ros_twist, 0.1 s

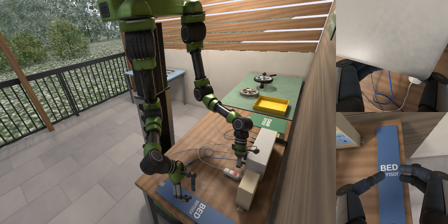R 413 -379 926, 59 -1 -81, -2 -100 0, 26, tips 0 -22 129, 12 21 131, -12 21 131. L 520 -16 851, 12 20 -97, 9 -98 -19, 28, tips 0 23 130, 12 -22 131, -12 -22 130. Base. Camera 634 -726 1574, -57 65 -50, 78 61 -9

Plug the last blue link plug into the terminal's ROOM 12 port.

right_twist: {linear: {x: 0.000, y: 0.000, z: 0.000}, angular: {x: 0.00, y: 0.00, z: 0.00}}
right_gripper: {position: 0.026}
right_thumb: {thumb_x: 0.000, thumb_y: 0.000, thumb_z: 0.000}
right_index: {index_x: 0.000, index_y: 0.000, index_z: 0.000}
right_middle: {middle_x: 0.000, middle_y: 0.000, middle_z: 0.000}
left_twist: {linear: {x: -0.118, y: -0.053, z: 0.060}, angular: {x: -0.29, y: -0.21, z: -0.84}}
left_gripper: {position: 0.026}
left_thumb: {thumb_x: 0.000, thumb_y: 0.000, thumb_z: 0.000}
left_index: {index_x: 0.000, index_y: 0.000, index_z: 0.000}
left_middle: {middle_x: 0.000, middle_y: 0.000, middle_z: 0.000}
cmd_vel: {linear: {x: 0.000, y: 0.000}, angular: {z: 0.00}}
